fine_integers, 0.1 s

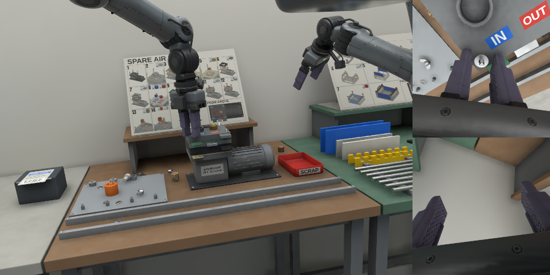R 416 -288 1135, 60 -8 -79, -17 96 -23, 94. L 405 190 1037, 0 -1 -100, -90 -43 0, 26. Base. Camera -491 621 1268, 85 -46 -24, -49 -87 -9
41636,-28785,113500,-3155,24819,-2187,9400,40466,19006,103704,26540,-16675,147,2587,0,0,0

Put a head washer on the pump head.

41636,-28786,113500,-3154,24819,-2187,9400,40524,19136,104104,26537,-16676,157,3287,7,11,0
